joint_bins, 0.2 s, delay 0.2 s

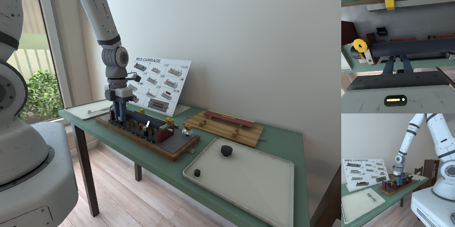R joints -30 18 138 1 24 12, 356 173 58, -1 0 -100, 31 -95 0, 24. Torso joints 467. Base. Camera 179 -402 307, 55 75 -37, 81 -58 4

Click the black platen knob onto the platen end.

130 118 125 128 143 123 56 128 128 128 128
